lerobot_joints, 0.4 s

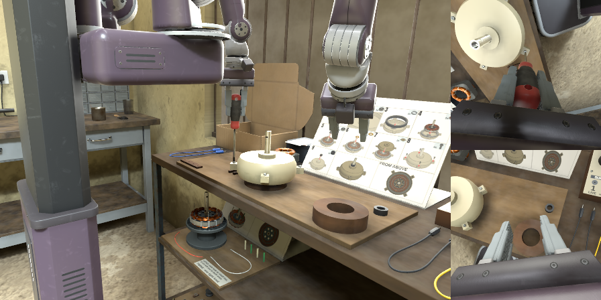R joints 40 34 35 117 120 43 -9, 388 -293 221, 58 28 -76, 45 -89 2, 46. L joints -23 22 38 105 0 16 83, 352 61 229, -1 0 -100, -86 50 1, 31. Torso joints 886. Base. Camera -242 -705 352, 57 78 -24, 81 -59 1
{"right_j1.pos": 40.2, "right_j2.pos": 34.3, "right_j3.pos": 34.9, "right_j4.pos": 116.7, "right_j5.pos": 120.1, "right_j6.pos": 43.2, "right_j7.pos": -9.4, "right_grip.pos": 49, "left_j1.pos": -23.5, "left_j2.pos": 22.3, "left_j3.pos": 38.0, "left_j4.pos": 104.6, "left_j5.pos": 0.2, "left_j6.pos": 15.5, "left_j7.pos": 83.0, "left_grip.pos": 33, "t1.pos": 886.4, "forward.pos": 0.0, "left.pos": 0.0, "turn_left.pos": 0.0}

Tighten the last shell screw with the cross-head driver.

{"right_j1.pos": 40.2, "right_j2.pos": 34.4, "right_j3.pos": 34.9, "right_j4.pos": 116.7, "right_j5.pos": 120.1, "right_j6.pos": 43.2, "right_j7.pos": -9.4, "right_grip.pos": 49, "left_j1.pos": -23.2, "left_j2.pos": 22.7, "left_j3.pos": 37.7, "left_j4.pos": 104.1, "left_j5.pos": 0.8, "left_j6.pos": 15.9, "left_j7.pos": 137.2, "left_grip.pos": 24, "t1.pos": 886.4, "forward.pos": 0.1, "left.pos": 0.1, "turn_left.pos": 0.0}
